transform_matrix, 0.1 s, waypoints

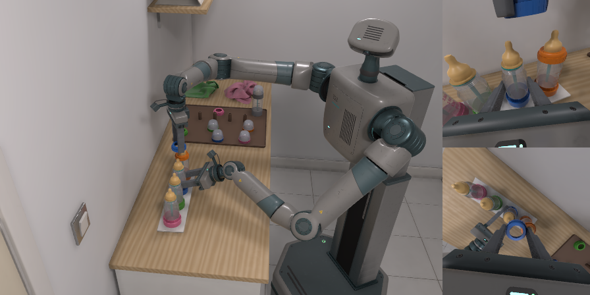R 696 -241 213, 0 0 -100, 1 -100 0, 56. L 715 -215 59, 72 -55 -42, -61 -79 0, 58. Base. Camera 1009 1047 1111, -29 -77 -57, -94 35 1
right matrix: 1.000 0.006 -0.001 0.696 0.006 -1.000 -0.004 -0.241 -0.001 0.004 -1.000 0.213; gripper: 0.056
left matrix: 0.332 -0.613 0.717 0.715 -0.260 -0.790 -0.555 -0.215 0.907 -0.003 -0.422 0.059; gripper: 0.058
base: 0.000 0.000 0.000

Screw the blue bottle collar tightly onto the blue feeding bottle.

right matrix: 0.966 0.260 0.009 0.708 0.260 -0.966 0.003 -0.211 0.010 -0.001 -1.000 0.193; gripper: 0.053
left matrix: 0.343 -0.608 0.716 0.715 -0.260 -0.794 -0.550 -0.215 0.903 0.002 -0.430 0.058; gripper: 0.052
